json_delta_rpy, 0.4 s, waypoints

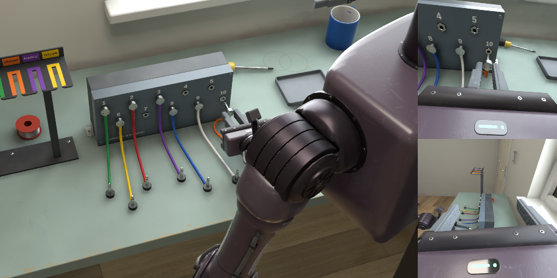R 503 -258 335, 33 94 -7, 94 -32 13, 110. L 477 -48 71, 92 -31 -26, -32 -95 0, 18. Camera -322 732 1199, 50 -45 -74, -62 -78 5

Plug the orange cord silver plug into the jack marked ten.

{"right": {"position": {"x": 0.3, "y": -1.1, "z": -0.3}, "rotation": {"roll": 0.0, "pitch": -0.1, "yaw": 0.0}}, "left": {"position": {"x": 3.2, "y": -1.6, "z": 0.2}, "rotation": {"roll": 0.1, "pitch": 0.0, "yaw": 0.0}, "grip": 0.00}}
